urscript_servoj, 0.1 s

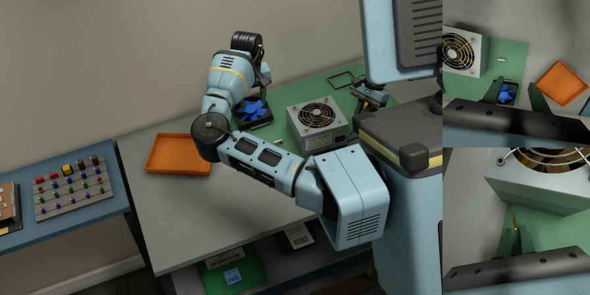R joints 100 22 -93 71 111 -68 105, 534 -47 39, -21 45 -87, 90 44 0, 17. L joints 115 45 -81 85 -89 100 -142, 561 295 221, 0 -1 -100, 3 100 -1, 52. Torso joints 441. Base. Camera -571 575 1235, 69 -10 -71, -27 -96 -13
servoj([1.7473, 0.3924, -1.6317, 1.2478, 1.9293, -1.1872, 1.8400]) # right
rq_move(215) # right
servoj([2.0057, 0.7866, -1.4109, 1.4774, -1.5579, 1.7526, -2.4773]) # left
rq_move(135) # left
set_torso([0.441])
set_base([0.000, 0.000, 0.0000])

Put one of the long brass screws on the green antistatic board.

servoj([1.8168, 0.3946, -1.6104, 1.2907, 1.9453, -1.2001, 1.7442]) # right
servoj([2.0075, 0.7875, -1.4100, 1.4780, -1.5572, 1.7538, -2.4775]) # left
set_base([0.000, 0.000, 0.0002])
